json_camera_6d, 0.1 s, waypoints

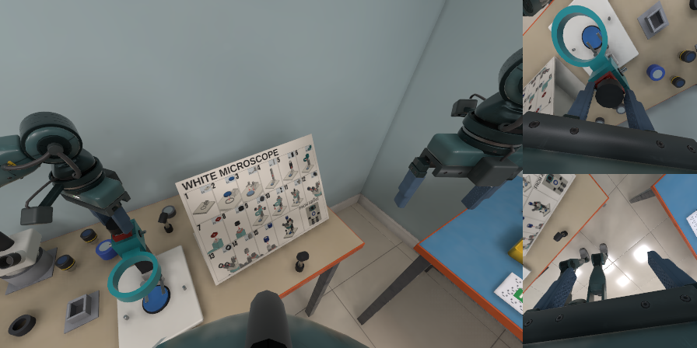R 305 46 372, -1 75 66, 100 2 -1, 110. L -305 103 449, 0 75 66, -94 -23 26, 46. Base. Camera 611, 0 -75 -66
{"right": {"position": [0.305, 0.046, 0.372], "rotation": [0.023, -0.663, 0.748, 1.000, 0.020, -0.013], "gripper": 0.110}, "left": {"position": [-0.305, 0.103, 0.449], "rotation": [-0.349, 0.622, -0.701, -0.937, -0.231, 0.262], "gripper": 0.046}, "base": [0.000, 0.000, 0.000]}

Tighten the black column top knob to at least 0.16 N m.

{"right": {"position": [0.305, 0.045, 0.372], "rotation": [0.023, -0.662, 0.749, 1.000, 0.016, -0.017], "gripper": 0.110}, "left": {"position": [-0.305, 0.103, 0.449], "rotation": [0.491, 0.578, -0.652, -0.871, 0.325, -0.368], "gripper": 0.046}, "base": [0.000, 0.000, 0.000]}
